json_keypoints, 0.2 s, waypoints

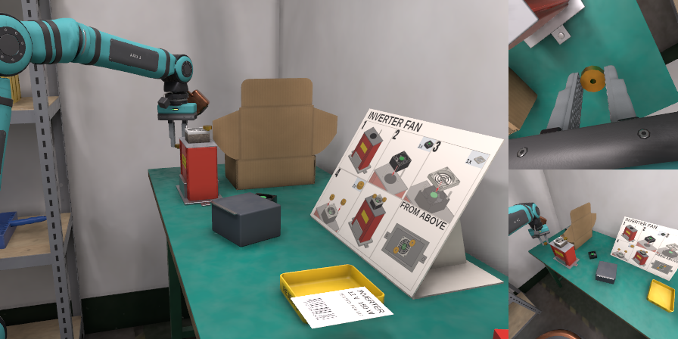R 742 141 125, 0 -1 -100, -63 77 -1, 24. Camera -136 -1016 411, 70 67 -25, 69 -72 0
{"arm": {"points": [742.4, 141.9, 245.2, 756.4, 124.0, 125.3, 728.4, 158.1, 125.1]}}

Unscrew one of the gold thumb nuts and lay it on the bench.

{"arm": {"points": [749.2, 160.9, 179.6, 758.4, 147.1, 59.7, 739.4, 172.9, 59.5]}}
